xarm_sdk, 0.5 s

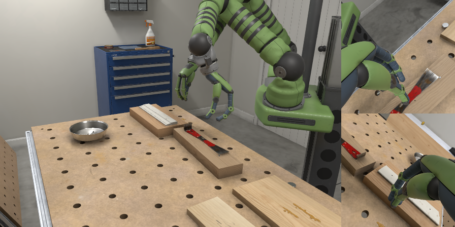R 476 284 117, 5 11 -99, 44 89 12, 0, tips 15 40 145, 25 47 145, 6 48 145. L 304 545 139, 16 28 -95, 89 37 26, 26, tips 15 -20 147, 23 -62 144, 6 -62 144. Camera 148 1539 502, 28 -90 -34, -95 -30 1
right.set_servo_cartesian([476.3, 283.9, 116.8, 172.9, -0.2, 153.7])
right.set_gripper_position(0)
right.move_thumb(14.6, 39.5, 144.9)
right.move_index(24.7, 46.9, 144.7)
right.move_middle(5.5, 47.6, 144.9)
left.set_servo_cartesian([304.1, 545.5, 139.5, 164.8, -11.2, 115.2])
left.set_gripper_position(189)
left.move_thumb(15.1, -20.4, 146.9)
left.move_index(23.0, -61.6, 143.9)
left.move_middle(6.5, -61.7, 144.2)

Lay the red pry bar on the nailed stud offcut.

right.set_servo_cartesian([476.4, 284.0, 116.8, 172.9, -0.2, 153.6])
right.move_thumb(13.4, 32.9, 143.0)
right.move_index(23.6, 44.4, 143.9)
right.move_middle(5.5, 45.5, 143.8)
left.set_servo_cartesian([271.1, 564.1, 197.9, 164.9, -11.3, 115.2])
left.set_gripper_position(192)
left.move_thumb(15.0, -20.3, 146.9)
left.move_index(23.1, -61.8, 144.2)
left.move_middle(6.5, -61.4, 144.1)
